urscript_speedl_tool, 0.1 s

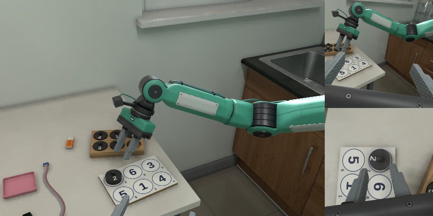R -97 622 736, -40 85 -35, -66 0 75, 36. L 7 456 379, 23 13 96, 97 6 -24, 110. Camera 1521, 2 53 85, 100 -3 0

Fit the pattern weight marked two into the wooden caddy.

speedl(in_tool([0.000, -0.001, 0.036, 0.00, 0.00, 0.00]), a=5) # right
rq_move(171) # right
speedl(in_tool([0.000, 0.000, 0.000, 0.00, 0.00, 0.00]), a=5) # left
rq_move(0) # left
